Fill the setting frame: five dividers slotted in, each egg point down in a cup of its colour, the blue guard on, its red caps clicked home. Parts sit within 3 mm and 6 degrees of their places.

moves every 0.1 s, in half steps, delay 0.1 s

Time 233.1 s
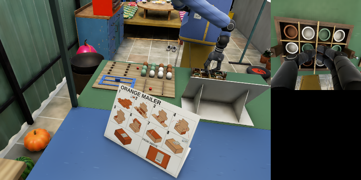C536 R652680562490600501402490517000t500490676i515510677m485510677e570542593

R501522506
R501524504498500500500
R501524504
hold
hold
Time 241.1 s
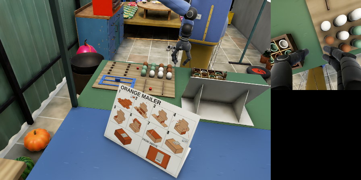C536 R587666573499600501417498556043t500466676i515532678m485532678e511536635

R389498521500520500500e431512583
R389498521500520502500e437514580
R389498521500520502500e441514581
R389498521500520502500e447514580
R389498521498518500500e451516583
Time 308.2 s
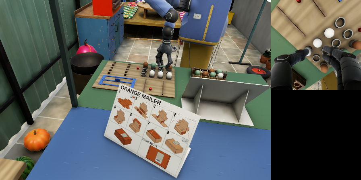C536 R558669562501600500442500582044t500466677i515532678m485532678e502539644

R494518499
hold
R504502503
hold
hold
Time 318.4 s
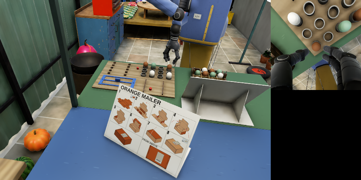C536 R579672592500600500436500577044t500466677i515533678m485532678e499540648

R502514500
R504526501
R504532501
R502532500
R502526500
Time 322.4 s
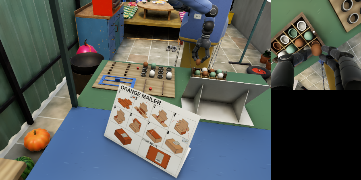C536 R633663580500600500436500577026t500475676i515527678m485521677e539531612

Rt500509497i500490497m500496498
R502502502t500507498i500492498m500498499
R504498501
hold
hold
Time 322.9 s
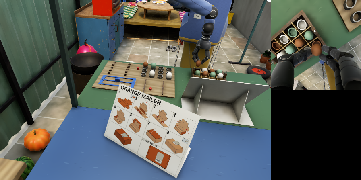C536 R634665580500600500436500577027t500475676i515527678m485521677e540533610

hold
R504508503
R506520503
R506536503
R506544501500498500500
R504546503
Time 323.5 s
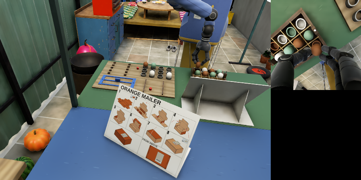C536 R634670580500600500436500577027t500475676i515527678m485521677e541536609

R502542500
R502532502e504522490
R502520502
R502506500i500491497
hold
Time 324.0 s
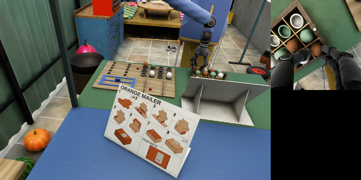C536 R634680581500600500435500576027t500475676i515527678m485521677e542543605

hold
Rt500505498i500493498m500498499
Rt500502500i500498500m500499500
R504496501t500499500i500501500m500501500
R504494501t500498500i500502500m500503500
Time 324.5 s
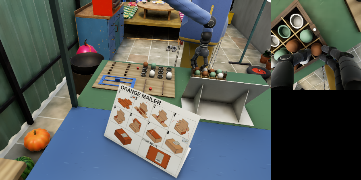C536 R634680580500600500435500576028t500474677i515527678m485521677e542543605

R504484501t500497500i500503500m500504500
R500468502t500496500i500504500m500505500
R491448503t500494500i500505500m500509501
R479438506i500503500
R447446513
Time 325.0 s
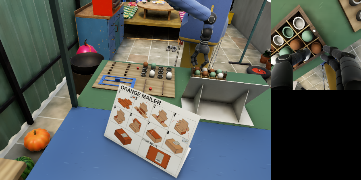C536 R633672581501600500435501576040t500468677i515532678m485529678e540539608

R418462518e427474566
R399478523e418484575
R397490522e418496575
R397498522e418504575
R397498520e423506578
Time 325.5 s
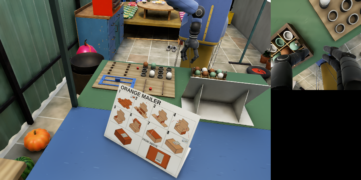C536 R607666586501600500435501576043t500466677i515533678m485532678e518533628

R397498520e425508580
R397498522e428508585
R396498524
R396498524
R397498522e442512587
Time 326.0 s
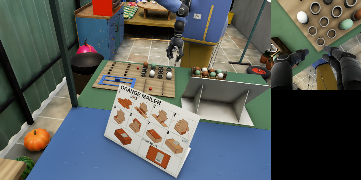C536 R579666591501600500435501576043t500466677i515533678m485532678e499535651

R397498520e448510586
R397498520e452514587
R397498522e454518587
R397498522500502502500e458518586
R397500522e463518581
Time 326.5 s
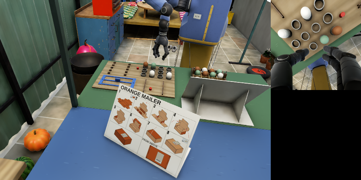C536 R554666596501600500435501576043t500466677i515533678m485532678e489538669

R403504519e469520574
R413508519e475522563
R432516514
R454524510
R477524504
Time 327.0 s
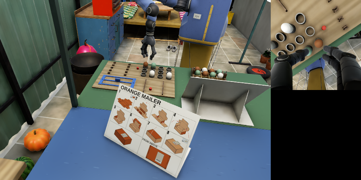C536 R530670600501600500436501577043t500466677i515533678m485532678e480544688

R493518503
hold
R504502503
R504498501
hold
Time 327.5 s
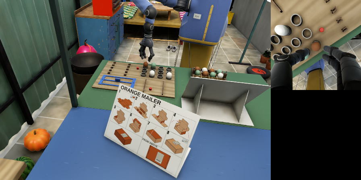C536 R529673601500600500436500577043t500466677i515533678m485532678e480545688

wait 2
R502504500
R502514500
R502524498
R502530498
R502530500
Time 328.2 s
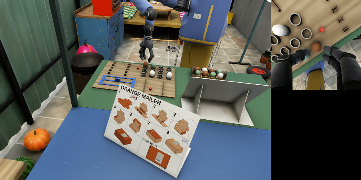C536 R529677600500600500436500577043t500466677i515533678m485532678e479548686

R502526502e495530495
R502518500e492534501
R504512501e491532503
R502504500e496522501
hold
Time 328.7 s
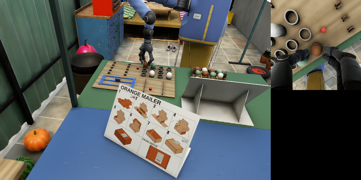C536 R529683600500600500436500577043t500466677i515533678m485532678e478554686

R504498501
hold
hold
hold
Rt500505500i500494500m500495500
hold
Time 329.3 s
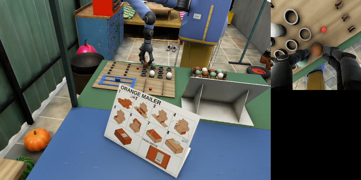C536 R529683600500600500436500577043t500466677i515533678m485532678e478554686

Rt500505500i500494500m500495500
Rt500505500i500494500m500494500
Rt500505500i500494500m500495500
Rt500499500i500499500m500494500
Rt500499500m500494500
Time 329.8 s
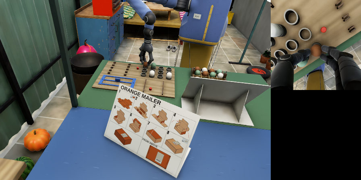C536 R529683600500600500436500577031t500472677i515526679m485524679e478554686

Rt500506498i500494498m500497499
Rt500511497i500491497m500496498
Rt500512497m500496498
R502488500t500510497m500495498
R502474502m500494498
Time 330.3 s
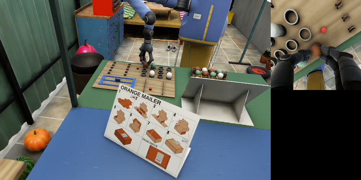C536 R529682600500600500436500577029t500473677i515526678m485523678e478554686

R504452501
R506430501500498500500
R517412495502496500500t500510497i500491498m500493498e509458506
R539408487502492500500t500511496i500490497e517450487
R568422473500488502500t500513496i500489497m500492497e525452460
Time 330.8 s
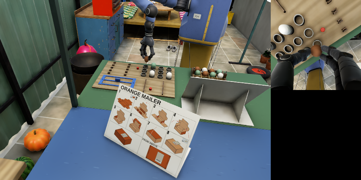C536 R531667599500600500434500575029t500473677i515526679m485523678e479548688

R590448463500486502500e532460435
R603474459502488500500t500512496m500491497e535474417
R607488458502488498500e538482409
R609496458500488498500e540488410
R609496458498486500500e544490410
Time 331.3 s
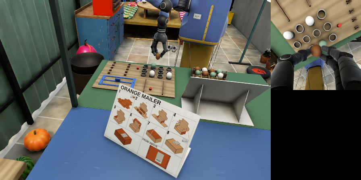C536 R555658590500600500426500568028t500474676i515526679m485523678e488538671

R609498460500486500500e549492409
R609496458500488498500e552494412
R609496458500488498500e554498414
R607496458498488500500e559496417
R607496458498488500500e563496418
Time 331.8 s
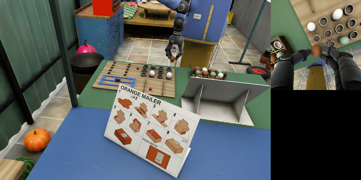C536 R582658579500600501419499558028t500474676i515526679m485523678e503534646

R609496458498488500500e567500418
R607498460500486498500e568502423
R607498458500486498500e572504425
R607496458498488500500e575500430
R609496458498488500500e579502433
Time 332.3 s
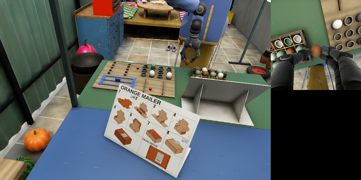C536 R613658567500600500412500548028t500474676i515526679m485523678e527532620

R609496458498488500500e582504435
R609496458498488500500e584506438
R607498460498488498500e587506442
R607496460500486498500
R607496460500486500500
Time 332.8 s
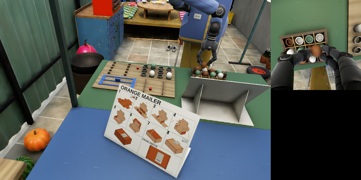C536 R638658557500600500408500539028t500474676i515526679m485523678e546532607

R607498458498488500500
R605502460498488500500
R600504461498488500500
R585512466498490500500
R565522477498494500500
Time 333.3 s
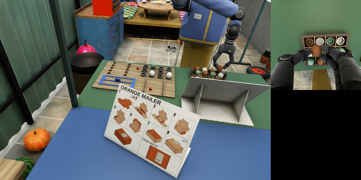C536 R665659547500600500404500528028t500474676i515526679m485523678e572534595

R539526487
R517524495
R504516499
hold
hold
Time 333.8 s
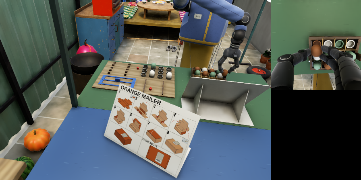C536 R672665544500600500404500526028t500474676i515526679m485523678e581539591

hold
hold
hold
R498508502500498500500
R495522503e496512497
R496538501e497522493
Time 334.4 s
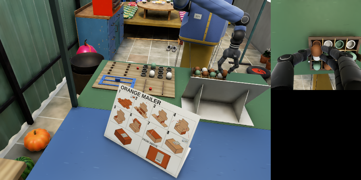C536 R671666544500600500403500525028t500474676i515526679m485523678e581540591

R500548502
R502550502
R502546502
R502534500
R502522500t500508498i500491498m500494498
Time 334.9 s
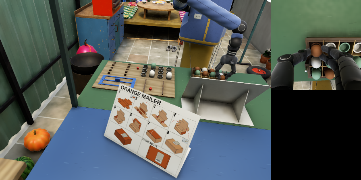C536 R671679544500600500403500525028t500474676i515526679m485523678e581547588

R500508502t500509498
hold
Rt500511497i500490497m500493498
Rt500512496m500492497
R502498500t500509497i500492498m500494498
Rt500503499i500497499m500498499
Rt500499500i500501500m500501500
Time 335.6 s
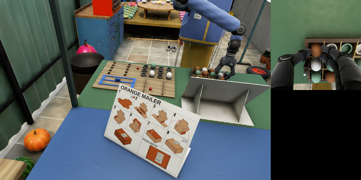C536 R671681544500600500403500525028t500473677i515526679m485523678e581549588

R502496502t500498500i500502500m500502500
R502492502t500497500i500503500m500503500
R502482502t500496500i500504500m500504500
R500468502t500494500i500506500m500508500
R493446503t500496500i500504499
R479432504
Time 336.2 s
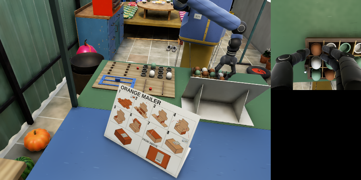C536 R670677544500600500403500525039t500468677i515531679m485528678e581547588

R447440511
R414458517
R395478518e408480539
R391490519e408486541
R393498520e411492541
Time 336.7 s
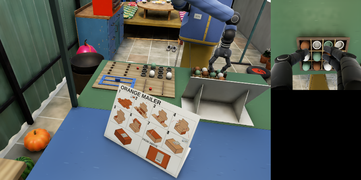C536 R654665546500600499403500525044t500466677i515533678m485533678e566538596

R393498520e413494544
R395498520e415496546
R393498520e419500547
R395500520e420498551
R393498518e424498554
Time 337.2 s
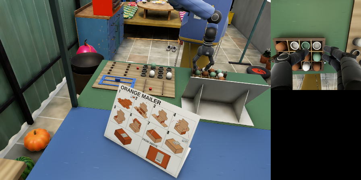C536 R625665551501600500403501525045t500466677i515533678m485533678e542535608

R393498520e425498556
R393498520e429500557
R395498520e431500559
R395498520e435502560
R393498520e439502560
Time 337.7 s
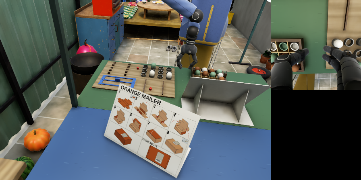C536 R597665556501600500403501525045t500466677i515533678m485533678e523534623

R393498520e440504563
R393498520e444504563
R393498520e446506562
R393498520e451506560
R395498518e455508557
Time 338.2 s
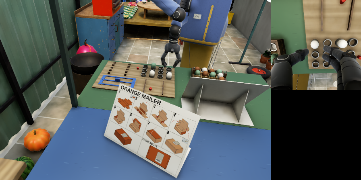C536 R565665561501600500403501525045t500466677i515533678m485533678e504535643

R402504517e460510554
R410510515e466514545
R430520514500502502500
R452526510e472540519
R477526506e476546510
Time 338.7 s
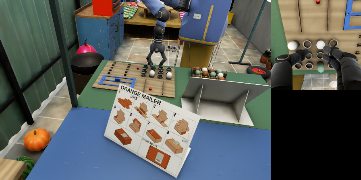C536 R543668564501600500403501526045t500466677i515533678m485533678e497537653

R493520503e483540503
R502510500
hold
hold
hold
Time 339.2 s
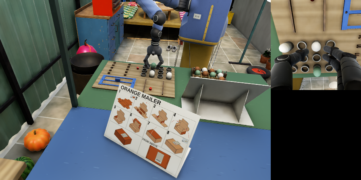C536 R540673565500600500403500526045t500466677i515533678m485533678e494544654

hold
R502504500
R504512501
R504522499
R502528498
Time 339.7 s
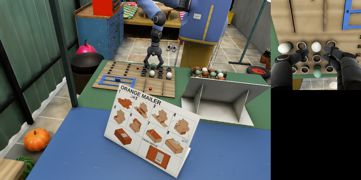C536 R540675565500600500403500526045t500466677i515533678m485533678e494545654

R502530500
R502526502
R502518502
R502512500
hold
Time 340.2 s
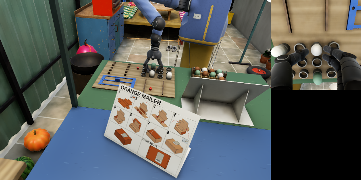C536 R540682564500600500403500526045t500466677i515533678m485533678e493550652

hold
hold
Rt500506500i500495500m500495500
hold
Rt500506500i500495500m500495500
Rt500506500i500495500m500495500
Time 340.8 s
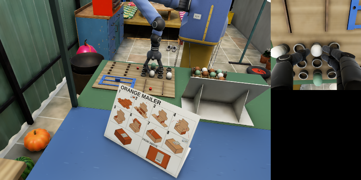C536 R540683564500600500403500526036t500471677i515529678m485529678e493550651

Rt500506500i500495500m500495500
Rt500501500i500499500m500495500
Rm500495500
Rt500505498i500497499m500498499
Rt500511496i500493498m500496498
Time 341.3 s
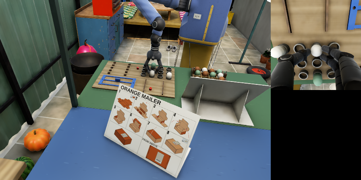C536 R540683564500600500403500526030t500473677i515527678m485524678e493550652

Rt500512496i500493498m500496498
R502490500t500510497m500494498
R504476501i500492498
R504452501500498500500
R506428501
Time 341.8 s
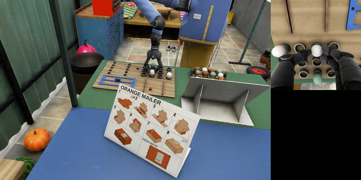C536 R540679564500600500403500526028t500476676i515527678m485525678e493548653

R518410499500494500500m500493498e510452510
R541406495500486500500t500510497i500491498m500492498e521448498
R571420490502480500500t500512496i500490497m500491497e532452477
R594448486502480500500i500489497e540468456
R611472481500480500500e545480443
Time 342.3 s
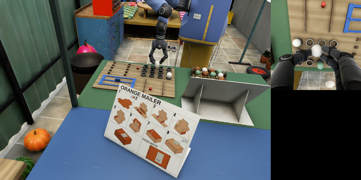C536 R550660563500600500401500515027t500476676i515527678m485524678e497537653

R615488482500478500500e546492437
R615496484500478500500e550496434
R615498484500480500500e552496434
R617496484500480498500e556496435
R615496484500480498500
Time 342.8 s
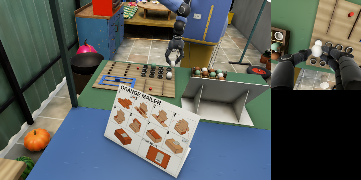C536 R579658558500600500400500497027t500476676i515527678m485524678e511532637

R615496484500478500500
R615496482500478500500
R615498482500480500500
R615498484498480498500e573500442
R615496484498480498500
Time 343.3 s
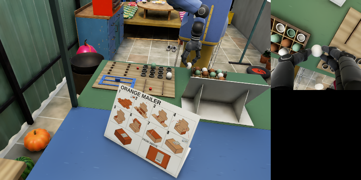C536 R612658554500600500403500476027t500476676i515527678m485524678e533531617

R615494484498478500500
R617496482500478500500
R617498482500480500500
R613502483500480500500
R606504486498480498500
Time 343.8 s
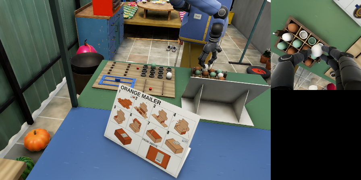C536 R638658550500600500408500460027t500476676i515527678m485524678e551530605

R590512487498484498500e569510465
R567524489498490500500
R544530494500494500500
R521526498
R504516501
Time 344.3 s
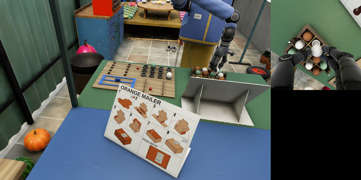C536 R656663547500600500413500450027t500476676i515527678m485524678e569533597

hold
R502498502498500500500
hold
hold
hold
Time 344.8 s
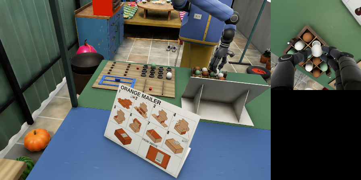C536 R656665547500600500413500450027t500476676i515527678m485524678e569535596

R504508503
R504522503
R504538503
R502548500
R502550502
R502544500
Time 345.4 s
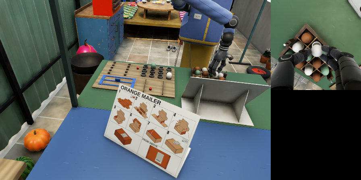C536 R657672547500600500413500450027t500476676i515527678m485524678e569540594

R504534503
R504522503
R502510502
hold
hold
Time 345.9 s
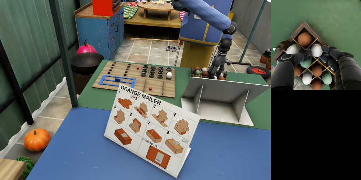C536 R657680547500600500413500450027t500476676i515527678m485524678e570545592

hold
R502498500t500506499i500494499m500496499
Rt500500501i500499500m500499500
R502496500t500499500i500502500m500502500
R502494500t500498499i500503500m500503500
